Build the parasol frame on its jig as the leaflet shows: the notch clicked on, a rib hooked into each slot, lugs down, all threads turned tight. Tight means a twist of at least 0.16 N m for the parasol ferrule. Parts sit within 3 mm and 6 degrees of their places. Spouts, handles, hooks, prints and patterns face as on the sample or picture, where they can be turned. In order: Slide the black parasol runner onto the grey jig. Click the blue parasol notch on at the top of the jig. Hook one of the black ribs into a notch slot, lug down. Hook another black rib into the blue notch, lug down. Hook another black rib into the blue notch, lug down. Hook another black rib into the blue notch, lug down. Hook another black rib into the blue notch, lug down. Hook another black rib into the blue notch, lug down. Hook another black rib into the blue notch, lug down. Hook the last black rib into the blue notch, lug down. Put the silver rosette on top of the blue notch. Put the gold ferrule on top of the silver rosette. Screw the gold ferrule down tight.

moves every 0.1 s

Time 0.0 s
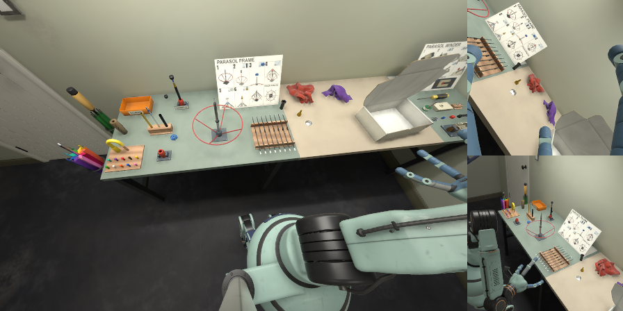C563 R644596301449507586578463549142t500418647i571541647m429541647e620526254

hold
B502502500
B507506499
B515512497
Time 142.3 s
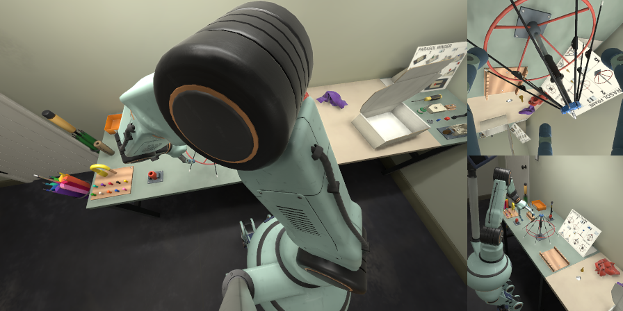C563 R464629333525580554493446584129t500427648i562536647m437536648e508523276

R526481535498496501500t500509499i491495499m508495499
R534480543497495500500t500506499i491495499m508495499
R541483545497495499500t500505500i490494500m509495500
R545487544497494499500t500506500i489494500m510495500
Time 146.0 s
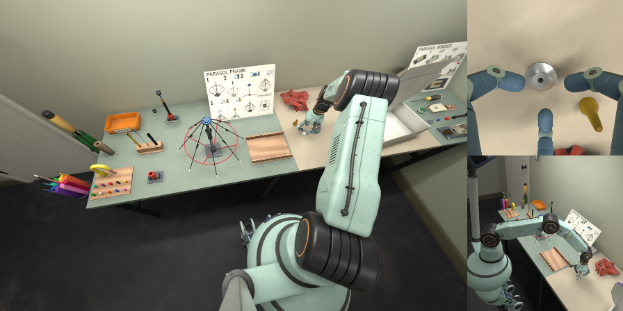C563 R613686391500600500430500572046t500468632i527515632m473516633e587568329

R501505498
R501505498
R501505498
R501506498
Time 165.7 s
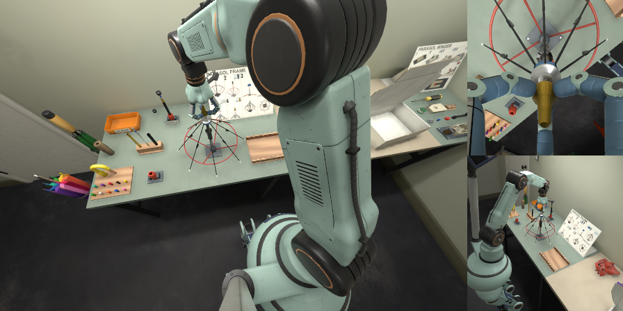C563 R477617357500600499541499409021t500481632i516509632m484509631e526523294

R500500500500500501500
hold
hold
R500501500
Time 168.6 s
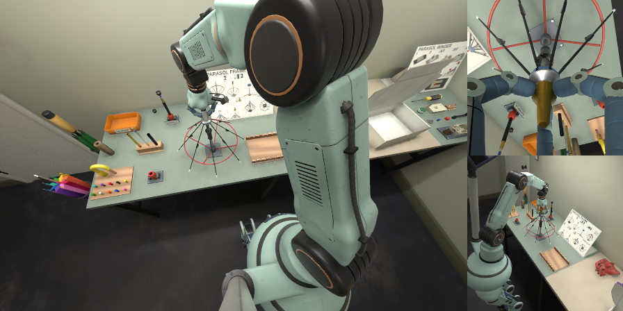C563 R477622357500600501423501436021t500480632i516508631m484508631e525523294

R499500501500558501500
R500500501500558501500
R500500501500557500500
R500501500500557500500
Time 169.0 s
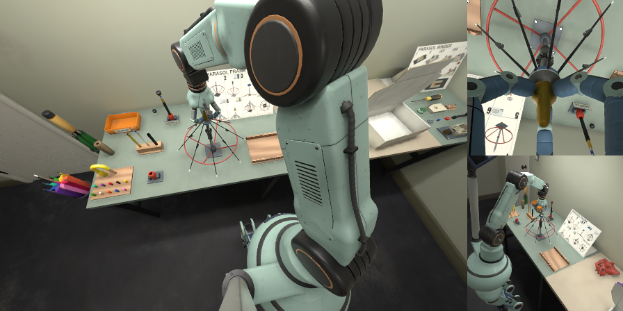C563 R477622357500600501402499519021t500480632i516508631m484508631e526523295

R500501500500558501500
R500500500500557501500
R500500500500558501500
R500501500500557501500
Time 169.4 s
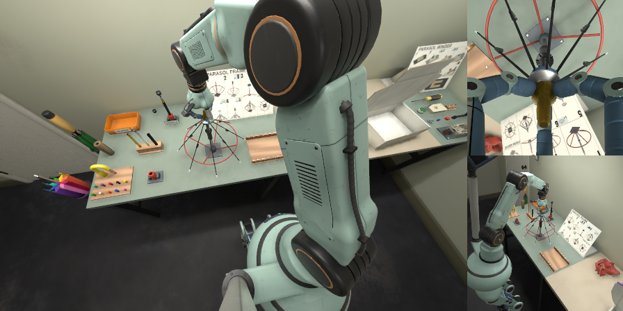C563 R477622357499600501451499587021t500480632i516508631m484508632e526523294

R501500500500558500500
R501500500500558500500
R500501500500557501500
R500500500500557501500
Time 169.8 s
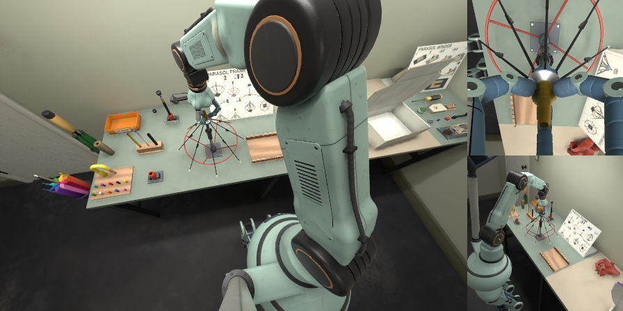C563 R477622357499600501537499593021t500481632i516509632m484509631e526523295

R500500499500558500500i493495495
R500501499500558500500
R500501499501558501500
R500500499501557500500
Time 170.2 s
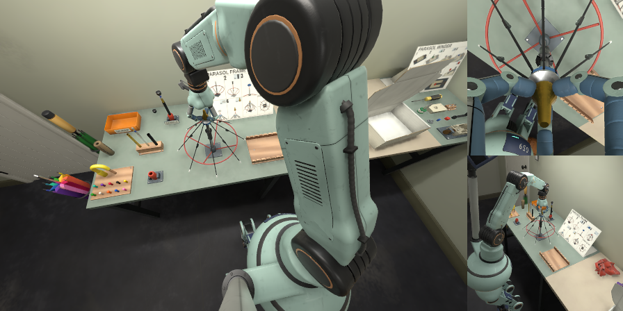C563 R477623357499600501595500531021t500481632i516508632m484509631e526523294

R500500499500557500500
R499501499500556501500
R499500500500549500500
R499500500500538500500t500504498i493497496m505496497
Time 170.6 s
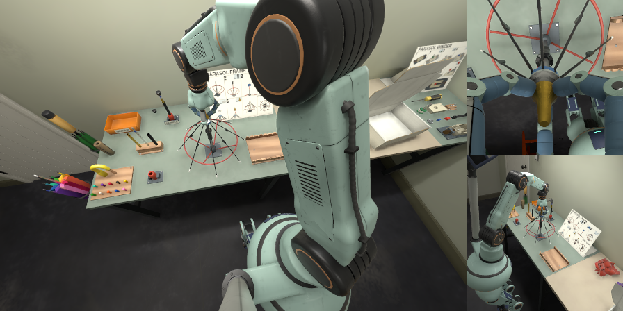C563 R477622357499600501587501451021t500480632i517508632m485509631e526523295

R499501500500522500500t500501499i498499499m502499499
Rt500499500i501500500m499500500
R500500500500501500500t500497500i503501500m497501500
Rt500497500
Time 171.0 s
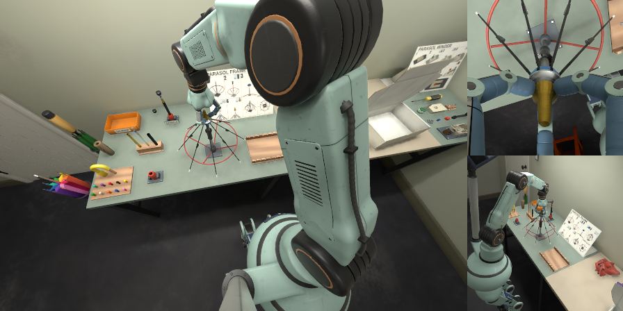C563 R477622356499600501576501435024t500479632i518509632m483510632e526523294

R500501500m498501500
R500501500500497500500i501501500
R500500500500484500500i500501500m499501500
R500500500500468500500i500502501m499501501
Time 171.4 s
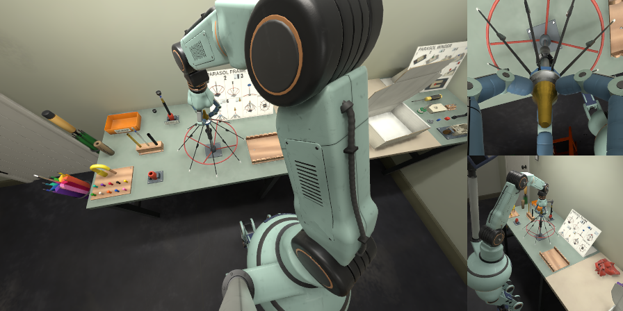C563 R477623356499600501583501444028t500477632i520510632m481511632e526523294

R500500500500455499500m499501501
R500500501500446499500t500500501m499501501
R500500501500442500500
R501500501500442500500
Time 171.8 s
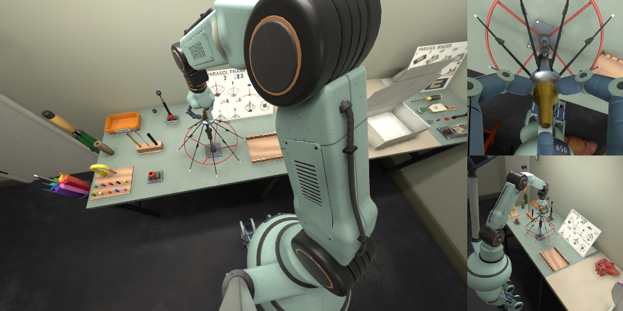C563 R477623357500600501598500517030t500477633i520511633m480511632e526523295

R501500500500442500500
R500500500500442500500
R499500501500442499500
R499500501500441499500
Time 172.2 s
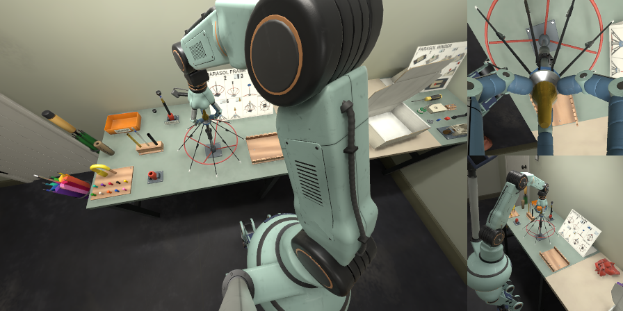C563 R477623357499600501549499587030t500477633i520511633m480512633e526523295

R500500500500441500500
R500500500500442500500
R500500500500442499500
R499500500500442499500
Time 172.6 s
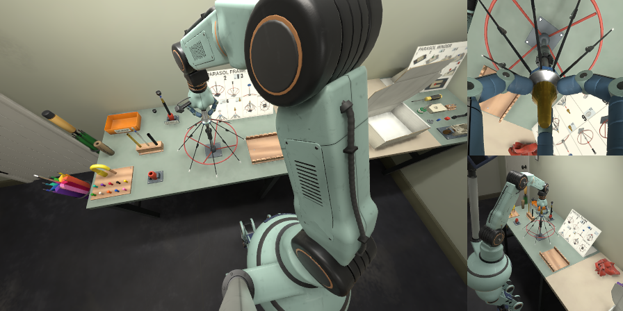C563 R477623357499600502464498593030t500477633i520511633m480512633e526523295

R499500500500442499500
R499500499500441499500
R500500499499442499500
R500500500499442499500
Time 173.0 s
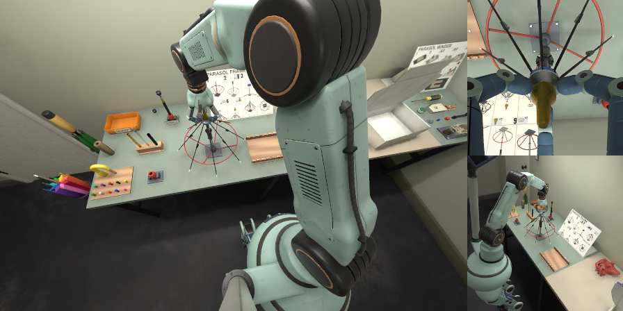C563 R477623357500600501405499530030t500477633i520511633m480512633e525523295

R500500500500442500500
R500500500500442500500
R500500499500442500500
R500500499500442499500
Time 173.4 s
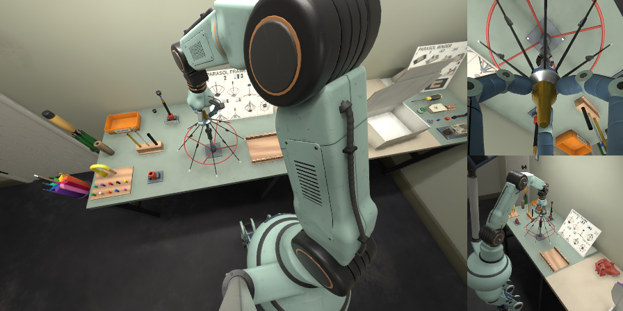C563 R477623357499600501416500445030t500477633i520511633m480512633e526523295

R500500500500442499500
R500500500500442500500
R501500500500442500500
R501500500500443499500t500506500i495498500m504497500
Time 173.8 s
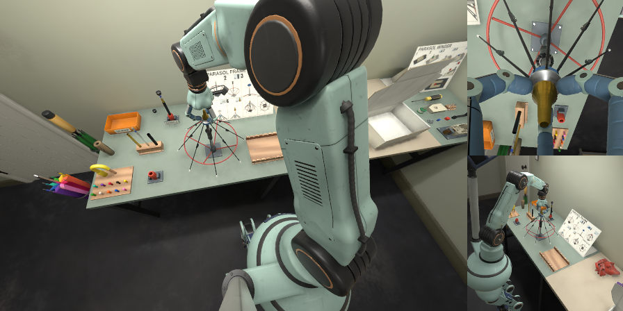C563 R477623357499600501489501401030t500477633i520511633m480512633e526523294

R500500500500450499500
R500500500500460500500i495497500m504497500
R500500499500478500500t500499499i500499499m502499500
R500500499500493500500t500502498i496497497m503498498
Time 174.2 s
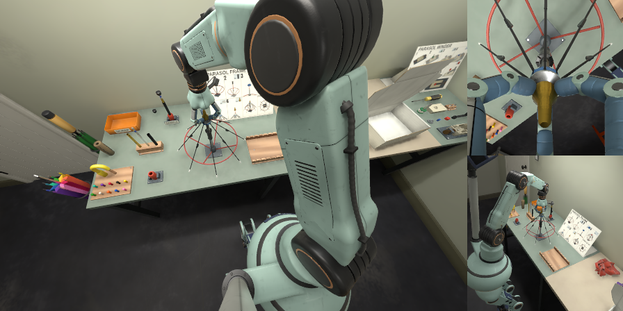C563 R477623356500600501545501411023t500480634i517510634m483509633e526523294

Rt500505496i493495495m507497495
Rt500508496i490494494m509495494
Rt500506497i492496495m507496496
Rt500504498i494497496m505497497
hold
hold
Ri494496496
hold
R500499499
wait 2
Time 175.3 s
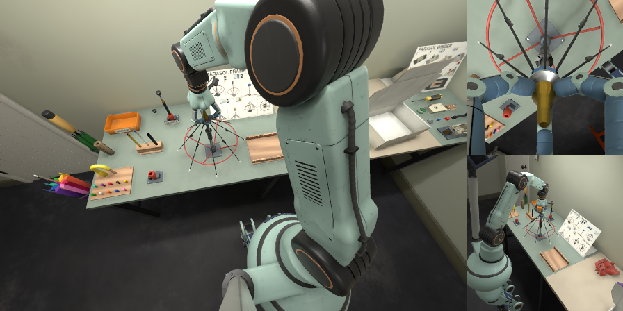C563 R477623356499600501546501411021t500480633i516509632m484509632e526523294

R499499499500516500500
R499499500500533500500
R499499500500545500500t500505497i493496496
R499499500500554501500t500506497i492496495m506496496
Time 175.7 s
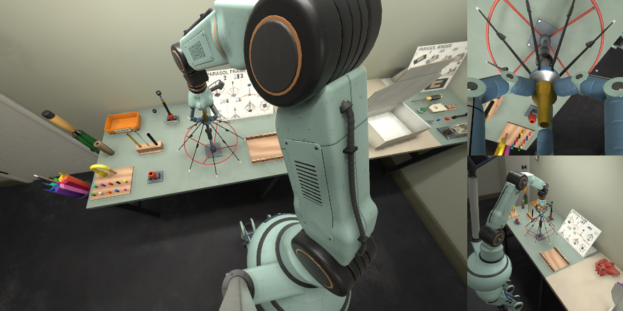C563 R477623356500600501505501400021t500480633i517509632m485509632e526523294

R499499500500558501500t500507496i491495494m507495495
R499499500500558500500
R499499500500558500500
R500499500500558500500
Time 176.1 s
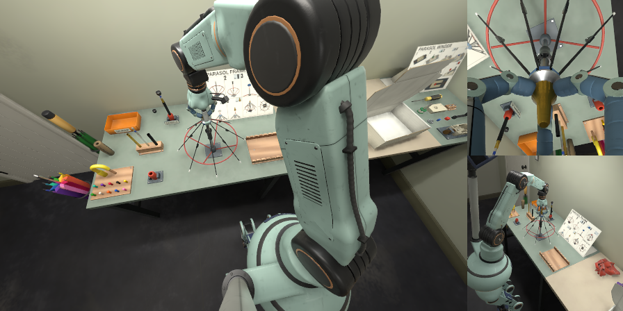C563 R477623356499600501426500433021t500480633i516509632m485508632e525523294

R500499500500558500500
R500499500500559500500
R500499500501558501500
R500499500501558501500
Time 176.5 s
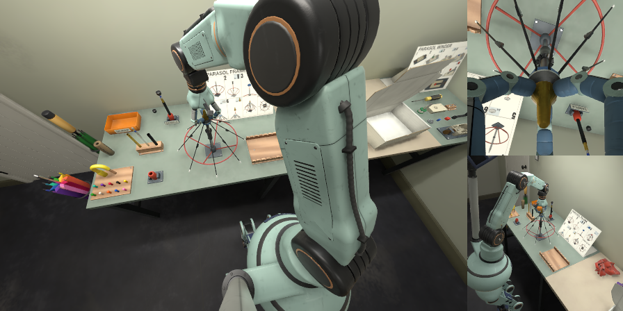C563 R477623357499600501401499515021t500480633i516509632m484508632e526523294

R500499499500558501500
R500499500500559500500
R500499500500559500500
R500499499500558501500
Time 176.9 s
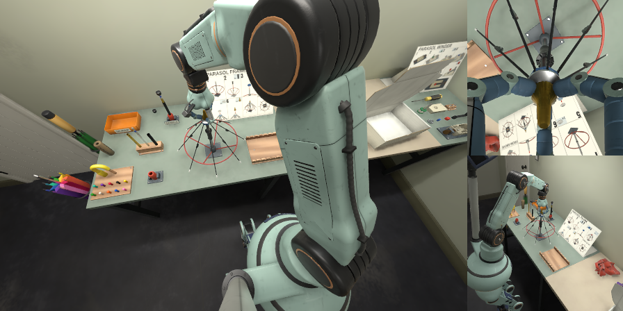C563 R477623357500600501449499586021t500481632i516509632m484508632e525524295

R500499499500558501500
R500499499500558500500
R500499499500558500500
R500499499501558501500
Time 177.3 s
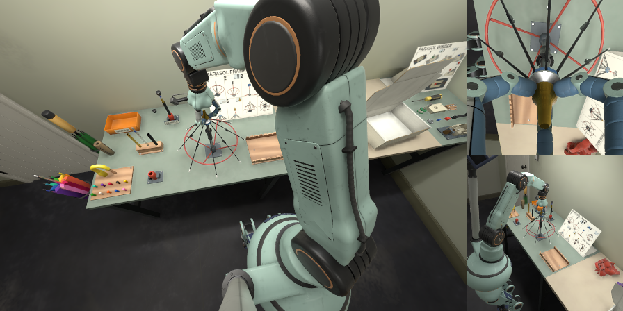C563 R477623357500600501534499594021t500481632i516509632m484509632e526524295

R500499499501558501500
R500499499500558500500
R500499499500559500500
R500499499500558501500
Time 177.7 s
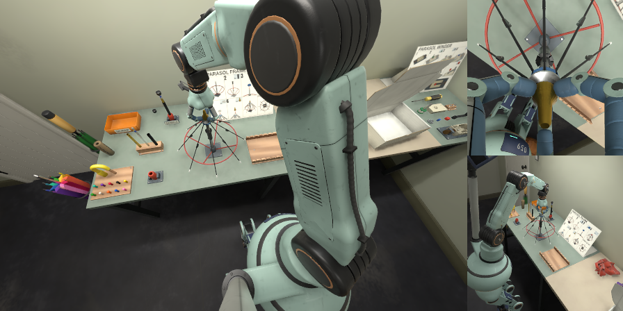C563 R477623357500600501595500532021t500481632i516509632m484509632e526523294

R500499499500558501500
R500499499500556500500
R499499499500549500500
R499499499500539500500t500504497i494496496m506496496
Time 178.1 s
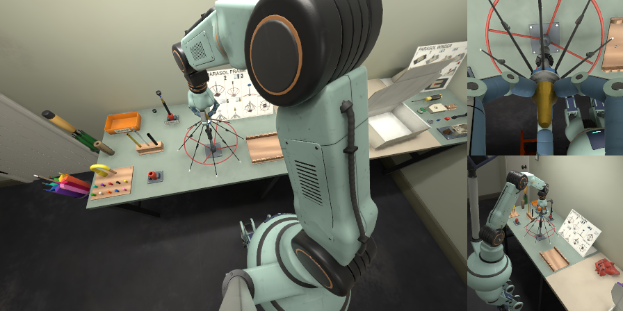C563 R477623356499600501588501453021t500481632i516509632m484509632e526523294

R500499499500523500500t500501499i498498499m502498499
R500499499501508500500t500499500i501500500m499500500
Rt500497500i502502500m497502500
Rt500497500i502502500m497502500
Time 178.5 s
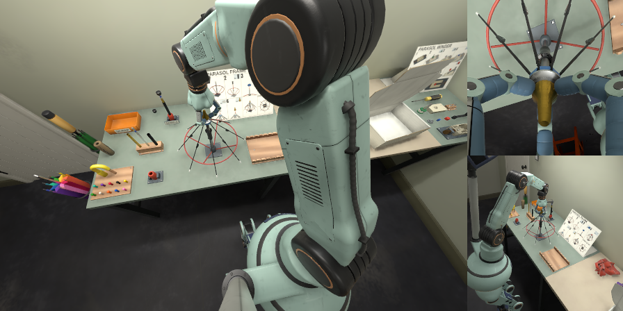C563 R477623356499600502576502435025t500479633i518510633m483509632e526523294

hold
hold
Ri501501500m498501500
R500500500500497500500
